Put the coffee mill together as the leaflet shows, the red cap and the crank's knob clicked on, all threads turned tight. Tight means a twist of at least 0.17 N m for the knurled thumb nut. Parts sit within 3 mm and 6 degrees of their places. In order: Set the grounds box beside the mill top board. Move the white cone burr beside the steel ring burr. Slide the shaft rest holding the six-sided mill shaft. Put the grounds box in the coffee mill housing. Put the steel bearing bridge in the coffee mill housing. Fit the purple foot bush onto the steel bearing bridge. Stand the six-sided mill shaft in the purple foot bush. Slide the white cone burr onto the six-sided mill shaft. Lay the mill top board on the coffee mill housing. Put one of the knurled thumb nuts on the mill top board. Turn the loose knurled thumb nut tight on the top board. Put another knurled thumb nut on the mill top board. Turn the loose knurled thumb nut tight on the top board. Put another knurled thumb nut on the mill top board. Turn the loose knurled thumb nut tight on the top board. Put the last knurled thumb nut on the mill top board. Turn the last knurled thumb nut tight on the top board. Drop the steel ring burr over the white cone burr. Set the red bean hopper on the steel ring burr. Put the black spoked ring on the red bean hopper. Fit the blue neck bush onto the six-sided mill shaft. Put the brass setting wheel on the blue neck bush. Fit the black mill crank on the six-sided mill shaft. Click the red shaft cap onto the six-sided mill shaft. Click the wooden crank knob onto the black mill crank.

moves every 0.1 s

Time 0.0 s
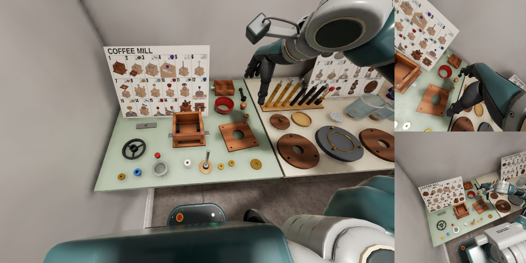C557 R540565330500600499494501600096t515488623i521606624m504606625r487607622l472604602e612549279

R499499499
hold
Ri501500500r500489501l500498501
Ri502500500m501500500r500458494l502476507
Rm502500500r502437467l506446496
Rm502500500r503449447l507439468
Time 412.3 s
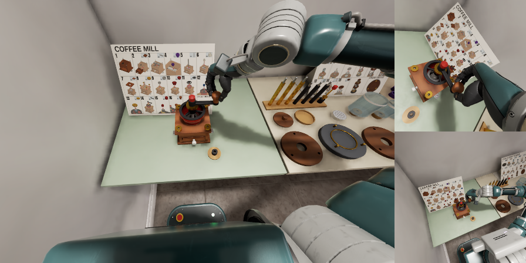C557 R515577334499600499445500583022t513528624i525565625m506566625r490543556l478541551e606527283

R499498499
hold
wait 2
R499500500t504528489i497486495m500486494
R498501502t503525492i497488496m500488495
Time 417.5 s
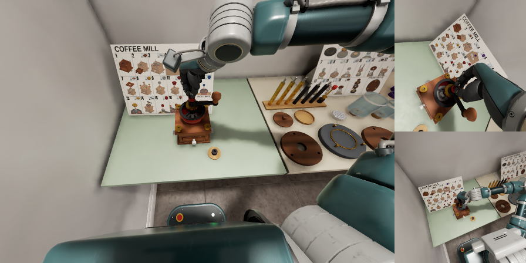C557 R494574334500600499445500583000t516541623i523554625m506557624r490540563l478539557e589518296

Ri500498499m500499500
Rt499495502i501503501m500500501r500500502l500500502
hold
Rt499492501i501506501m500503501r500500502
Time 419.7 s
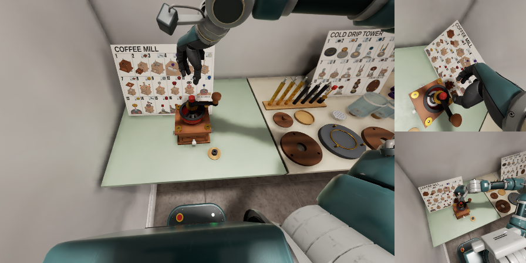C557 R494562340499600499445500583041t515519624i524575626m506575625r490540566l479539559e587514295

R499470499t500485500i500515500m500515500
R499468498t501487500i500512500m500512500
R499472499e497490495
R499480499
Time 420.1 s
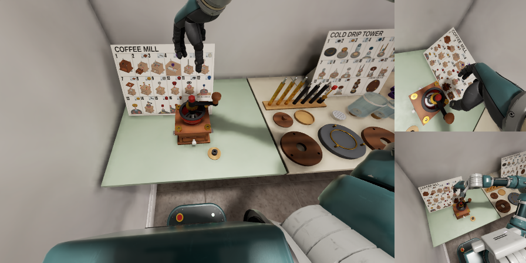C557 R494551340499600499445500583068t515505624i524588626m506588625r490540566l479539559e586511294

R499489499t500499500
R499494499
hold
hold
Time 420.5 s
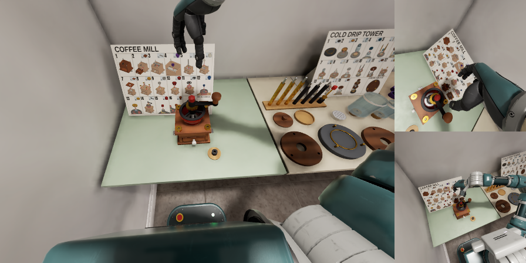C557 R494548340499600499445500583070t515504624i524589626m506589625r490540566l479539559e585509293

hold
hold
hold
hold
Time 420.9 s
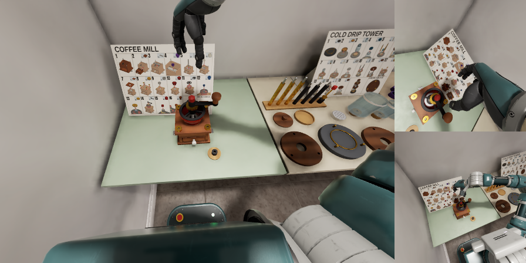C557 R494548340499600499445500583070t515504624i524589626m506589625r490540566l479539559e585509293

hold
hold
hold
hold
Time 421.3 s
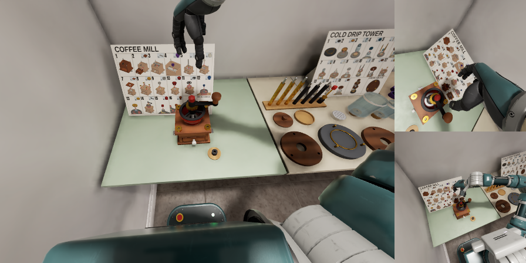C557 R494548340499600499445500583070t515504624i524589626m506589625r490540566l479539559e585509293

done
